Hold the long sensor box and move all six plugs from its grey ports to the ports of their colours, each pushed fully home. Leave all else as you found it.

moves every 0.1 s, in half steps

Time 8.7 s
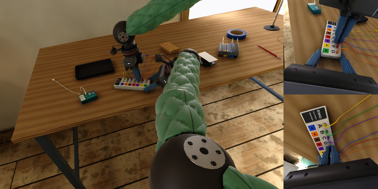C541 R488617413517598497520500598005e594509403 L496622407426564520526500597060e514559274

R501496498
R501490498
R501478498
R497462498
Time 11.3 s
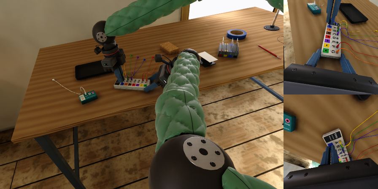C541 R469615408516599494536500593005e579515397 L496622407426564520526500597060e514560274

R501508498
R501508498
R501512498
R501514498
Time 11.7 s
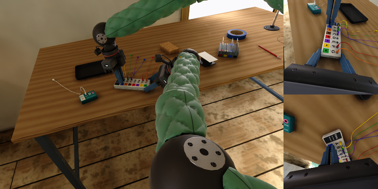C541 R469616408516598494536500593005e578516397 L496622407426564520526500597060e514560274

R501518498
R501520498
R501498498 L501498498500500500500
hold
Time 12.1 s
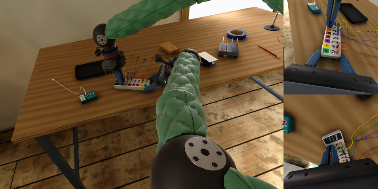C541 R469617408516598494536500593005e578517397 L496622407426564520526500597060e514560275

hold
hold
hold
hold
R502498497500500500510
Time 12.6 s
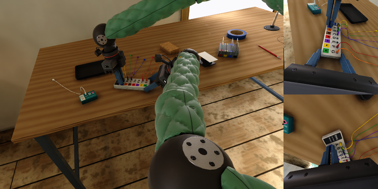C541 R468617408516599494536500593005e578516397 L496622407426564520525500597060e514560274

R502498497500500500508
hold
R502496497
hold
R500482497
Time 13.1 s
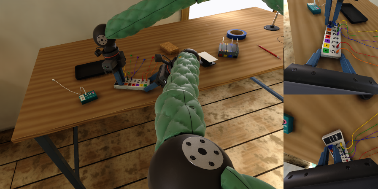C541 R469618408516598494536500593015e578516397 L496622407426564520525500597060e514559274

R496468499
R490456500
R486452502
R504456505498494499500 L501502496
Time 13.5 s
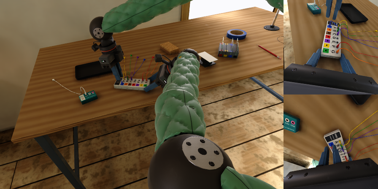C541 R466610409516598494536500593013e578514396 L496622407426564520526500597060e514559274

R535466510498490496500 L500506497500500497500
R557478514497486493500 L501512498
R561490514499484492500 L501518498499500494500
R560504516499482492500
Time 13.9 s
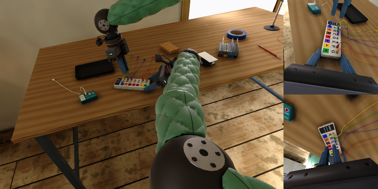C541 R476605412521598494527500596013e585511400 L496622407426564520526500597060e514560274

R554516514499484492500
R535526510497490493500 L500520497
R509534504
R487530501
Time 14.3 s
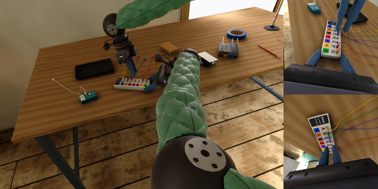C541 R483611414525597495519500598013e588513402 L496622407426564520526500597060e514560274

R473518503
R478514504
R490520500
R500516500
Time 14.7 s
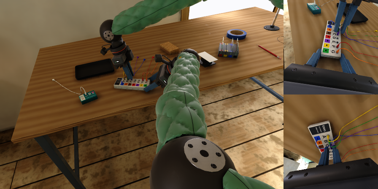C541 R479616415525597495520500598013e583517401 L496622407426564520526500597060e514560275

R500508500 L501520498
hold
hold
hold
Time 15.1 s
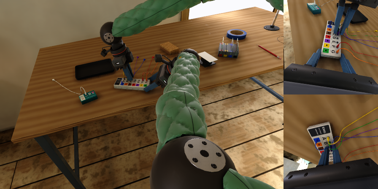C541 R479617415525597495519500598013e583518401 L496622407426564520526500597060e514560275

R501496498500500500487
hold
hold
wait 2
R501488498
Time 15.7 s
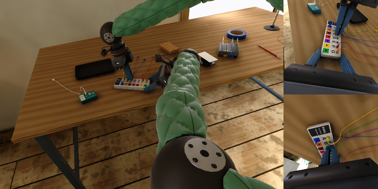C541 R479617415525597495519500598005e583518401 L496622407426564520525500597060e514560275

R502476497
R505460493
R508448486
R515456476
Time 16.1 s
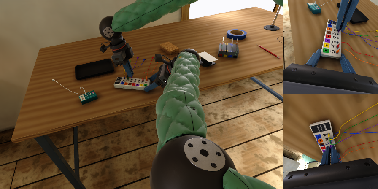C541 R480611414525597495519500598005e585514401 L496622407426565519525500597060e515560275

R522470469
R524486466
R523504467
R518516471
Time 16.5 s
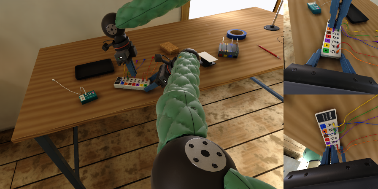C541 R484608407525597495519500598005e590510402 L496622407426565519525500597060e515561275

R514524480
R508520489
R503510495500502500500 L500518497
hold
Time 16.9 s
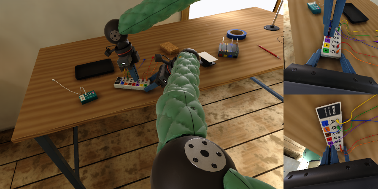C541 R486612405525597495520500598005e590511403 L496622407426565519525500597060e515561275

hold
hold
R501498498
R501502498
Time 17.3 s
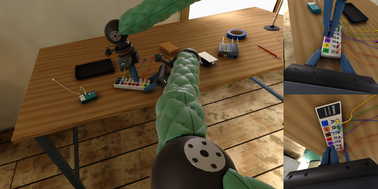C541 R486612405525597495520500598005e590511403 L496622407426565519525500597060e514561275

R501506498
R501508498
R501508498
R500508497
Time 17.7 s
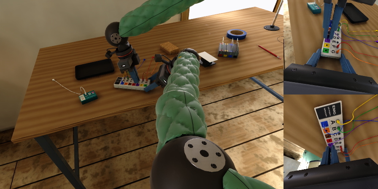C541 R486615405525597495520500598005e590512403 L496622407426565519525500597060e514560275

R500510497
R501510498502498501500
R502510497
R502512497500500500500
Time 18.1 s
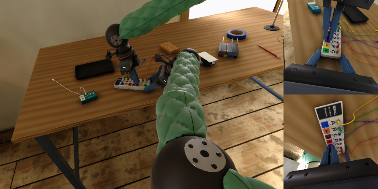C541 R486616405525597496519499598005e590512403 L496622407426565519525500597060e514561275

R502516497
R502520497
R502520497
R501498498 L501498498500500500500
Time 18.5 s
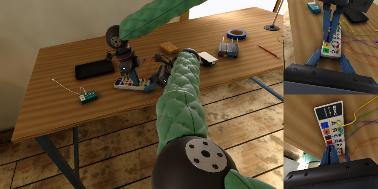C541 R486617405525597496520499598005e589513403 L496622407426565519525500597060e514561275

hold
hold
hold
L501498496
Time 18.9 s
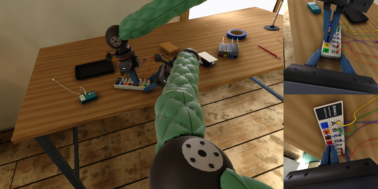C541 R486617405525597495520500598005e589513403 L496622407426565519525500597060e514560274

hold
R502498494500500500510
R502498494500500500508
hold
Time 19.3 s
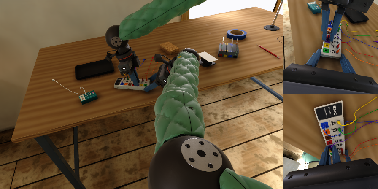C541 R486617405525597495520500598015e590513403 L496622407426565519525500597060e514560274

R502498497 L501498498
R501490498
R501478498
R501462498
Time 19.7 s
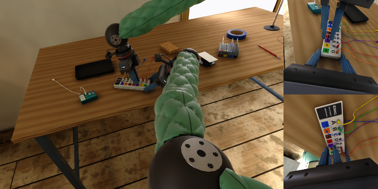C541 R486615405525597495520500598013e590512403 L496622407426565519525500597060e514560274

R501448498
R502446504500500497500
R506462519499500492500
R507486532498500486500 L500502497
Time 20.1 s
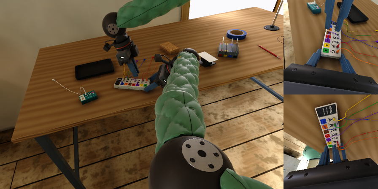C541 R486606408529596494520500598013e591509402 L496622407426565519525500597060e514560274

R506510539497500483500 L500504497500500497500
R505528531498500486500
R506536516499500492500 L501506498
R512534501
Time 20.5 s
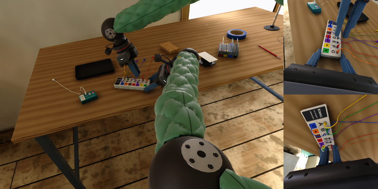C541 R488612413537593492520500598013e586514401 L496622407427565519525500597060e514561274

R525524493
R530514492
R521508495
R510508497
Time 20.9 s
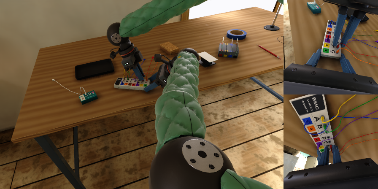C541 R492616412537593493520500598013e589515403 L496622407427565519525500597060e514561274

R502506497
R501504498 L500506497
hold
hold
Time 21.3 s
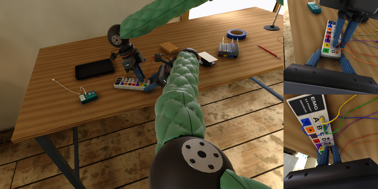C541 R492617412537593493520500598013e589515404 L496622407427565519525500597060e514561274

hold
R501496498500500500487 L501506498
hold
hold
hold
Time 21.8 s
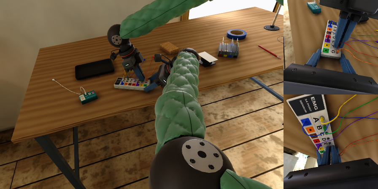C541 R492617412537593492520500598005e589515404 L496622407427565519525500597060e514561274

R502496497
R502486497
R502474497
R496458495
R490452490
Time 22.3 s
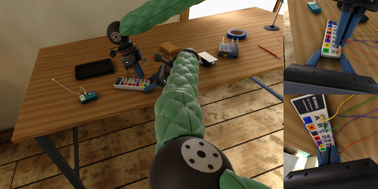C541 R492613412536593492520500598005e590513403 L496622407427565519525500597060e514561274

R480458483
R471468479
R466486478 L500506497
R466504476
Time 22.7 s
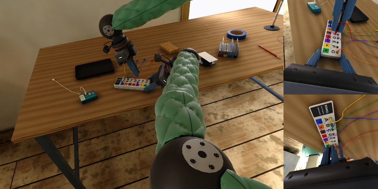C541 R486607408537593492520500598005e585512400 L496622407427565519525500597060e514561274

R474518481
R483522486502500501500 L501506498
R491518491
R498508496
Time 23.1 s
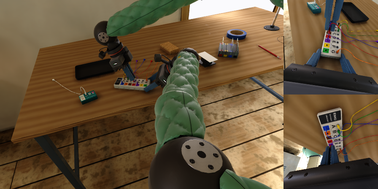C541 R482612406537593493520500598005e581514398 L496622407427565519525500597060e514561274

R501500498
hold
hold
hold
hold
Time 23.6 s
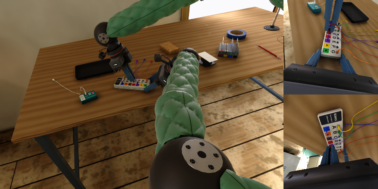C541 R482612406536593493520500598005e581514398 L496622407427565519525500597060e514561274

R501500498
R501504498
R501508498
R501508498
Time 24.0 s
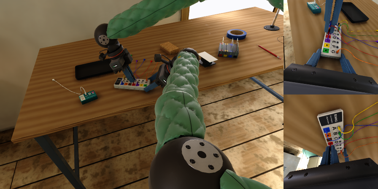C541 R482614406536593493520500598005e580515398 L496622407427565519525500597060e514561274

R501508498
R502508497
R502508497
R501508498
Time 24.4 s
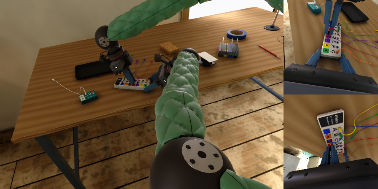C541 R482616406536593493520500598005e580516398 L496622407427565519525500597060e514561274

R501512498
R502516497
R502516497
R502518497
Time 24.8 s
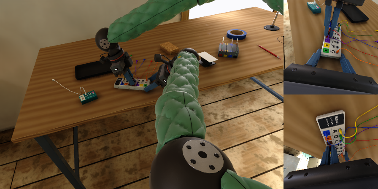C541 R482618406537593493520499598005e579517398 L496622407427565519525500597060e514561274

R502518497
R502498497 L501498498500500500500
hold
hold
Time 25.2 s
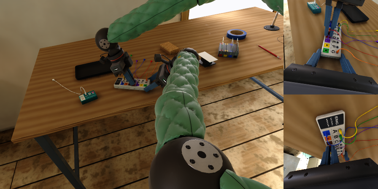C541 R482618406537593493520500598005e579517398 L496622407427565519525500597060e514561274

hold
hold
hold
R502496497500500500510
R502496497500500500508
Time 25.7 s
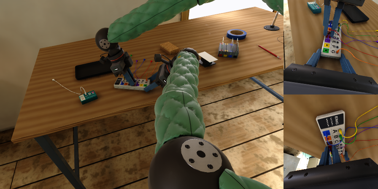C541 R482618406537593493520500598015e579517398 L496622407427565519525500597060e514561274

hold
hold
R500488497
R497474498
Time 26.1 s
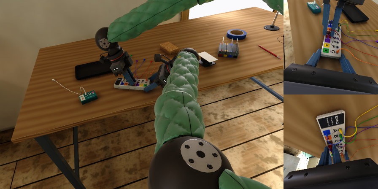C541 R481616406537593493520500598013e580516398 L496622407427565519525500597060e514561274

R490460500
R478452504
R485458504499494502500
R508468503499484504500 L500500497
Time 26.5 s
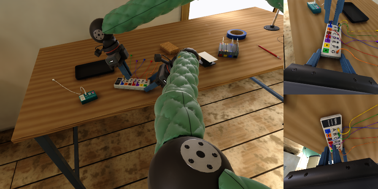C541 R478608407536593494517500599013e578514397 L496622407427565519525500597060e514561274

R530478507500476507500
R539486508501470508500 L501504498500500497500
R543494509501468508500
R541498507500468507500
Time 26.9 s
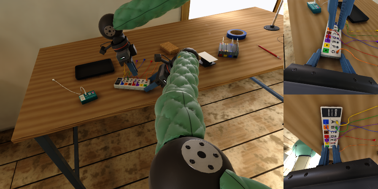C541 R486606409531595501495500600013e588510401 L496622407427566519525500597060e514561274

R539504508499468509500
R535510506499470509500
R528520505501478506500 L500504497
R518532503500490503500
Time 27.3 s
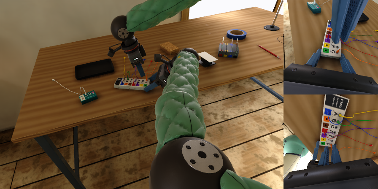C541 R493610410525597506476500597013e598510406 L496622407427566519525500597060e514561274

R513532499
R520522502
R522510503
R516510502
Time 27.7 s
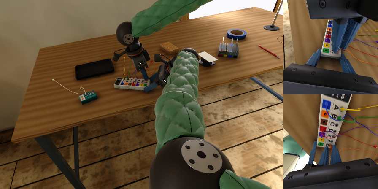C541 R496615411525597506476500597013e600512408 L496622407427566519525500597060e514561274

R506510499
R501506498
R501502498
hold
